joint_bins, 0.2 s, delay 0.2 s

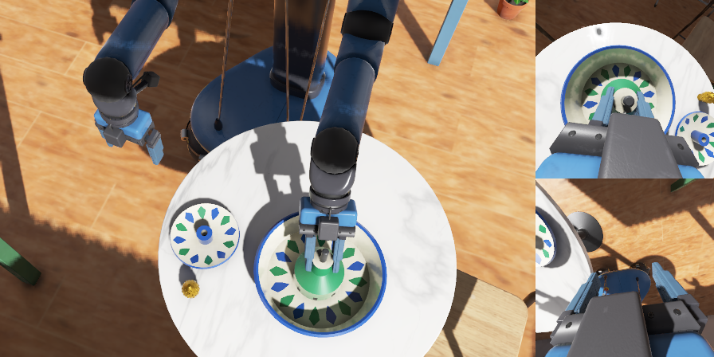R joints -12 21 85 0 -107 12, 551 -118 84, 0 0 -100, 0 -100 0, 94. L joints 8 14 92 -7 -72 12, 633 316 102, 54 19 -82, 34 -94 0, 37. Torso joints 633. Camera 971 343 1067, -42 -17 -89, -39 92 1

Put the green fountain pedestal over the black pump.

128 128 129 128 128 128 255 128 128 129 128 128 128 146 128
